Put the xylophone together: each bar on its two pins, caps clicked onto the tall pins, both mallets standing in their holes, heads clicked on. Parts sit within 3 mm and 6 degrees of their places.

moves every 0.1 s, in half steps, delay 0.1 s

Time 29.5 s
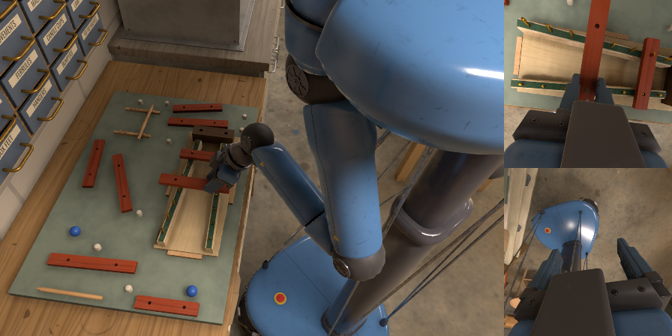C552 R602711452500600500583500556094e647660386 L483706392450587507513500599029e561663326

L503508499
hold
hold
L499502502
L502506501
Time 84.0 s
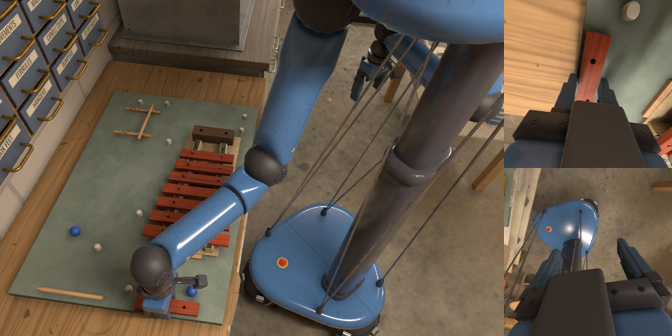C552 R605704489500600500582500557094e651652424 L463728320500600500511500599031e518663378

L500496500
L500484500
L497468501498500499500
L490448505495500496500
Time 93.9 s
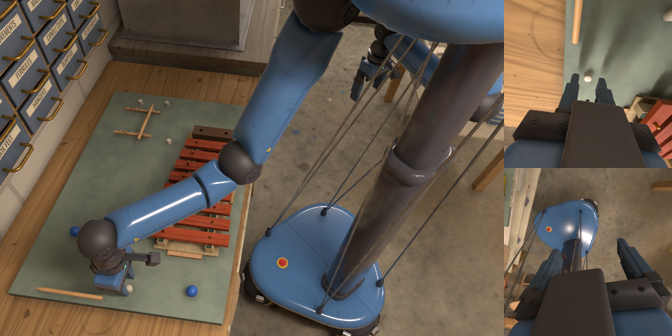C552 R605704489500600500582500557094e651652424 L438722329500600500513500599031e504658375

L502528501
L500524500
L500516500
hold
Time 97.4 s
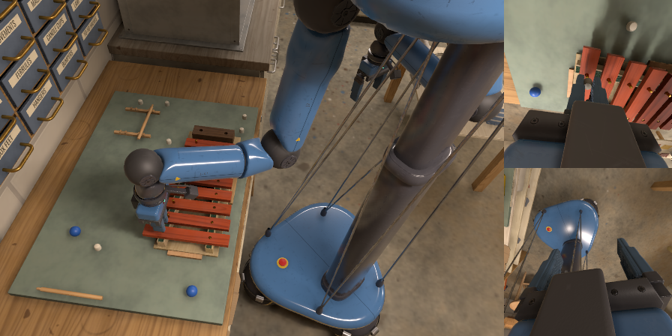C552 R605704489500600500582500557094e651652424 L455709363500600500512500599015e527667394

L500510500
L501510498
L501510498
L500510500
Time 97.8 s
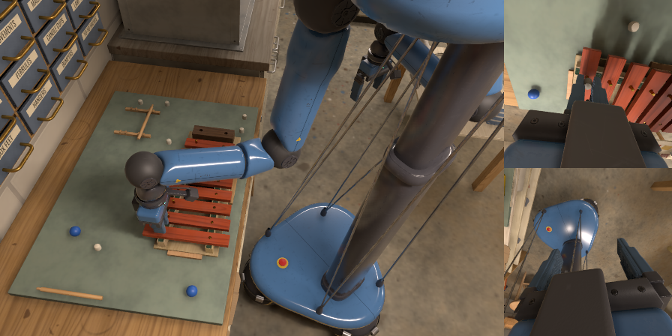C552 R605704490500600500582500557094e651652424 L455711363500600500512500599015e527667394

L500508500
L500508500
L500510500
L500510500
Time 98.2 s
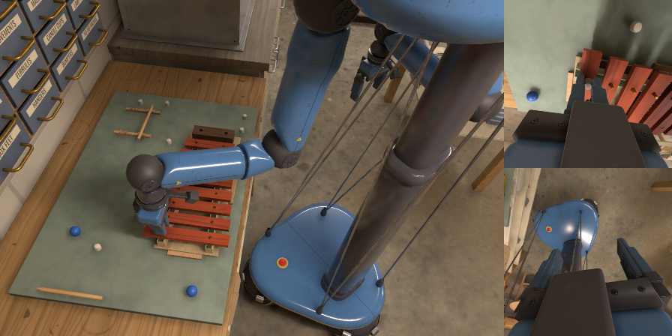C552 R605704490500600500582500557094e651652424 L455713363500600500512500599015e528667394

L500510500
L500512500
L500512500
L500512500
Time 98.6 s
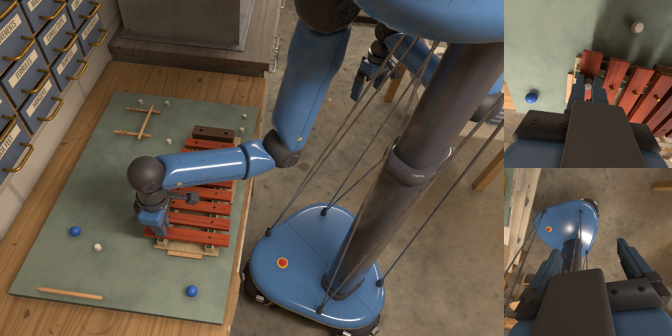C552 R606704490500600500582500557094e651652424 L455714363500600500512500599015e528667394

hold
L498502499
hold
L500502500
hold
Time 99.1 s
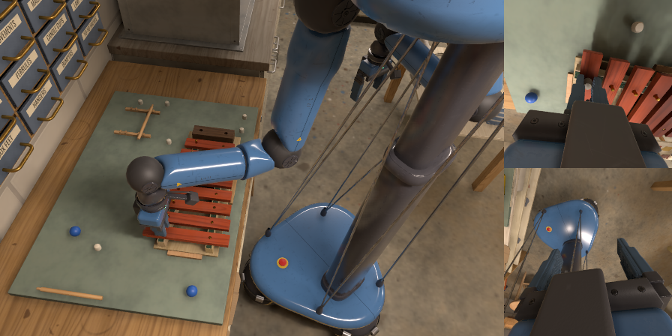C552 R605704490500600500582500557094e651652424 L455714363500600500512500599015e528667394

hold
hold
L500502500500500500510
L500502500500500500508
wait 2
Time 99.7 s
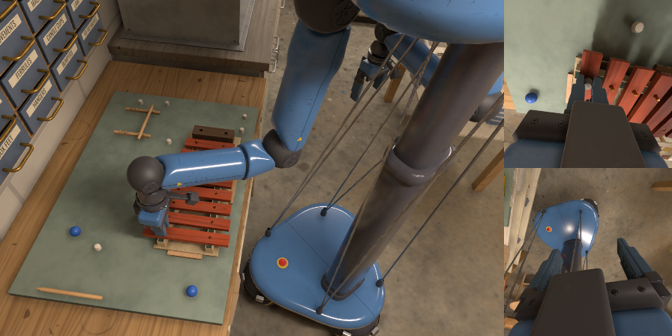C552 R605704490500600500582500557094e651652424 L455714363500600500512500599015e528667394

L500496500
L502482501
L496468500
L474466496
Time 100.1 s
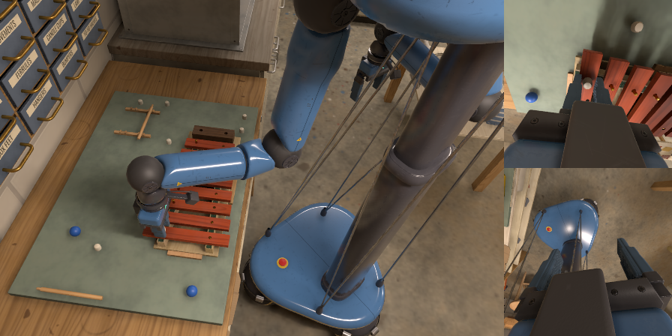C552 R605704489500600500582500557094e651652424 L456713363500600500512500599023e528667394

L448476491500500500503
L421500487
L403520484501500498505
L395528483
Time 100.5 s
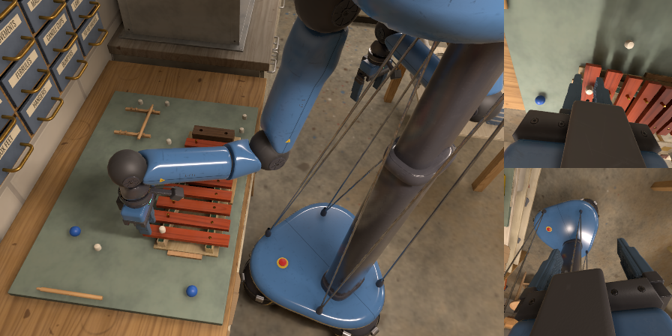C552 R605704490500600500582500557094e651652424 L445708361500600500512500599025e517665391

L395530483
L399532484
L411530485
L438528489
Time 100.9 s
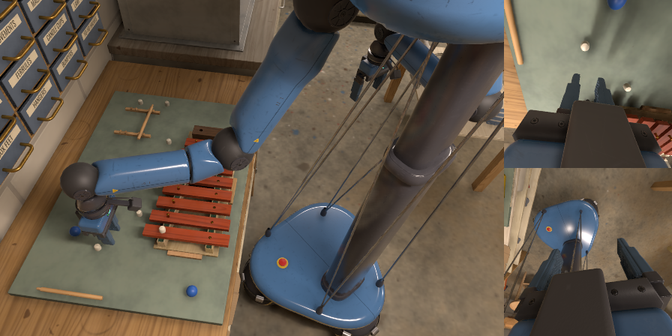C552 R605704489500600500582500557094e651652424 L422715358501600501512499599028e497657384

L464524494499500502503
L485516499
hold
hold
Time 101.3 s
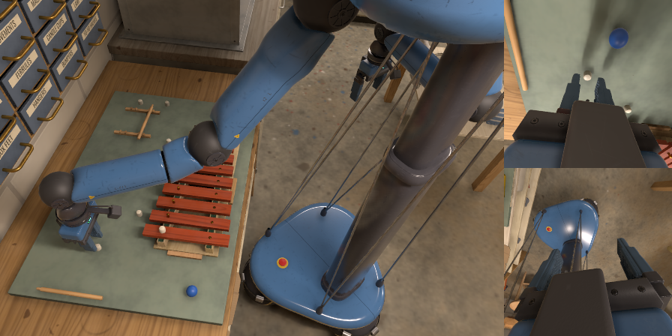C552 R605704489500600500582500557094e651652424 L413721356501600500512500599028e487651382

L500500500
hold
hold
hold
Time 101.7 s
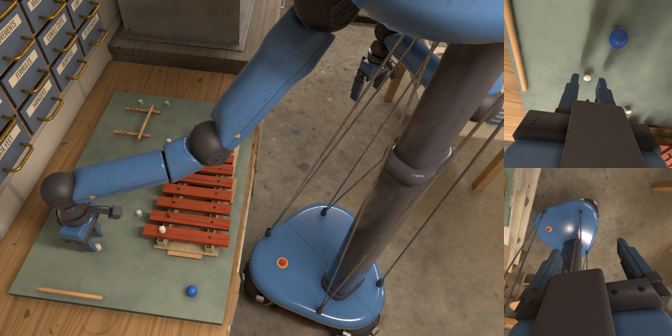C552 R605704490500600500582500557094e651652424 L413721356500600500512500599031e487651382

hold
L503514499499502502500
L504528500
L504532500
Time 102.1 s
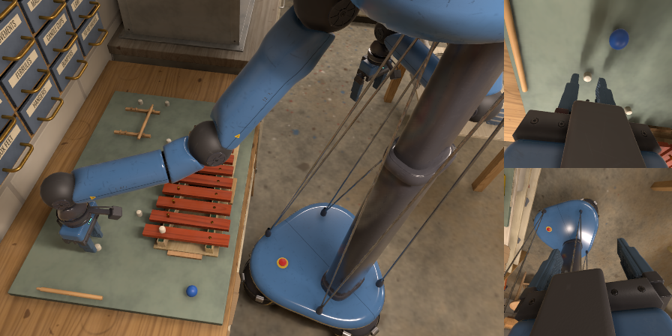C552 R605704490500600500582500557094e651652424 L413723356500600500513500599031e488651382

L500526500
L500514500
hold
hold
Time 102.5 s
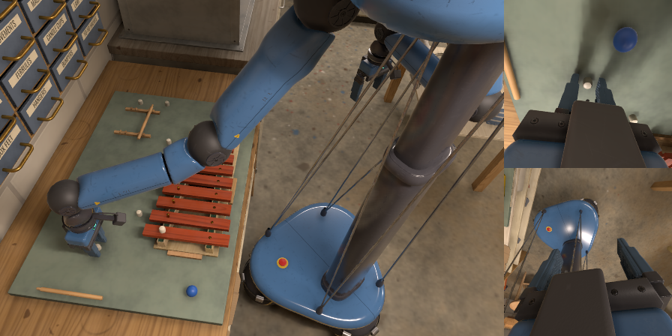C552 R605704489500600500582500557094e651652424 L413728356500600500513500599031e487651381

L500498500500500500469
hold
hold
hold
L500500500
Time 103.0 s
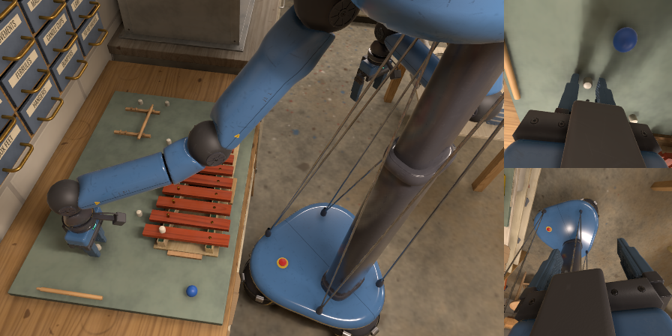C552 R605704490500600500582500557094e651652424 L413727356500600500513500599027e487651381

hold
L502498501
L504484501
L511468504
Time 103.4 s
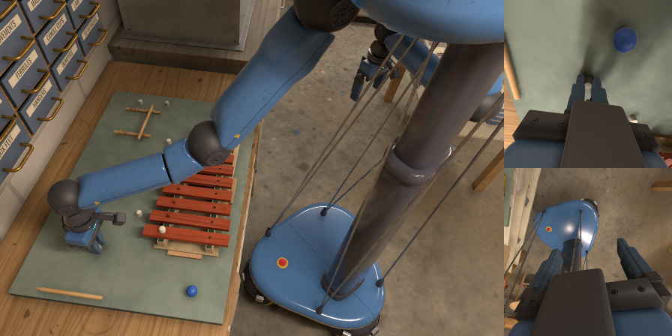C552 R605704490500600500582500557094e651652424 L413727356500600500513500599015e487651381

L537454514
L566448528
L587452536
L596458539
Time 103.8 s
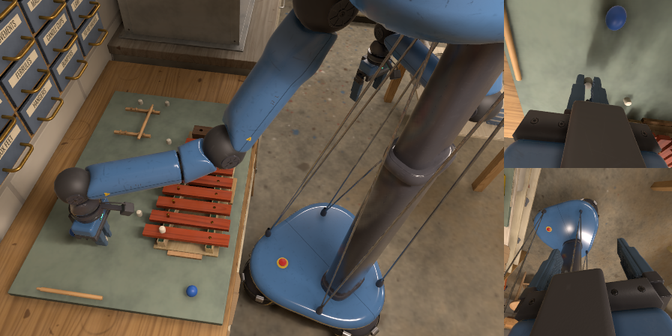C552 R605704489500600500582500557094e651652424 L421718359499600500513500599015e497657385

L601462539
L599466538
L594470539
L589472537
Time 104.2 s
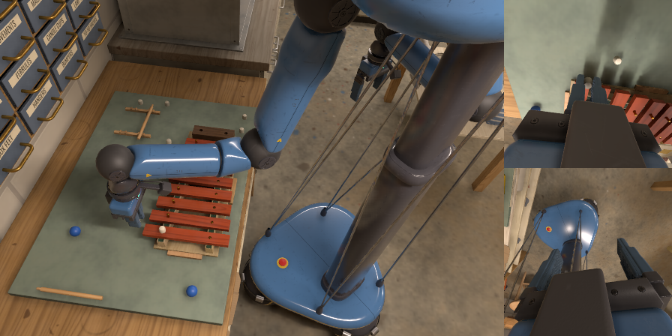C552 R605704490500600500582500557094e651652424 L442709368499600500513501599015e517665392

L569484527
L543500517
L519506507
L504506501
